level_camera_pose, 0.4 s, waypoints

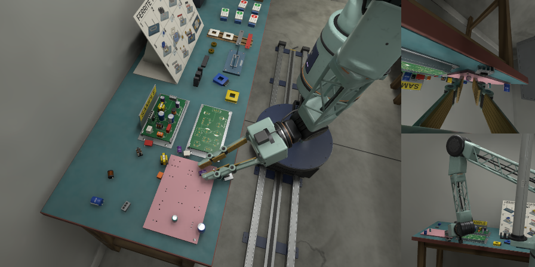R 78 739 351, -88 38 -30, 33 0 -94, 30. Base. Camera 772, 6 84 55, 100 -7 0
R520685338412538470533500406030 B500500500

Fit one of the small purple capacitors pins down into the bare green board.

R520685338413538470533500406000
